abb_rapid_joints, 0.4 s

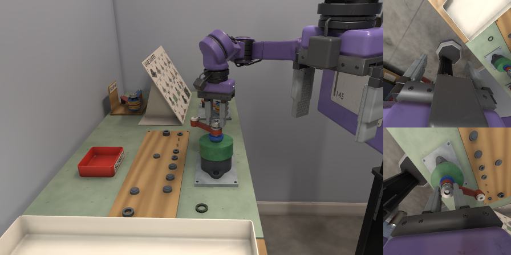R joints 82 48 105 115 -46 -126 -129, 443 -153 157, 0 0 -100, 87 -50 0, 31. L joints 151 68 61 118 72 135 -159, 374 282 333, 0 0 -100, 38 -92 0, 94. Torso joints 776. Base. Camera 616 648 500, -11 -91 -41, -99 14 -3
T_ROB_R: MoveAbsJ [82.5,47.8,105.2,115.1,-46.1,-126.0,-128.9], vmax, fine, tool0;
T_ROB_R: g_MoveTo 30.6;
T_ROB_L: MoveAbsJ [151.3,67.7,61.4,117.7,72.5,134.6,-158.7], vmax, fine, tool0;
T_ROB_L: g_MoveTo 94.0;
Set_torso [776.2];
Set_base [0.0,0.0,0.0];

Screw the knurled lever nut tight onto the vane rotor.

T_ROB_R: MoveAbsJ [92.9,49.3,93.5,115.2,-47.2,-115.8,-68.3], vmax, fine, tool0;
T_ROB_R: g_MoveTo 21.4;
T_ROB_L: MoveAbsJ [151.2,67.6,61.4,117.6,72.5,134.5,-158.7], vmax, fine, tool0;
